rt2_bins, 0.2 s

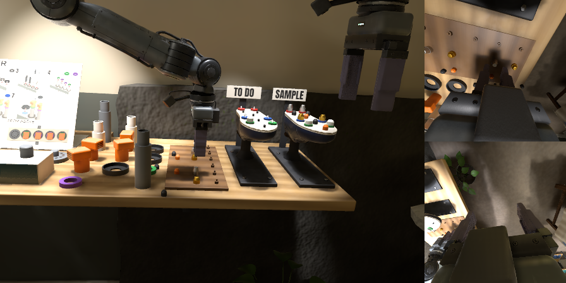R 525 -101 285, 0 0 -100, 0 -100 0, 94. L 290 246 79, 0 0 -100, 3 -100 0, 27. Base. Camera 239 -600 345, 10 96 -27, 99 -8 6

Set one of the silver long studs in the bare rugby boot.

0 128 128 128 128 128 128 0 124 128 117 127 128 167 182 128 128 128
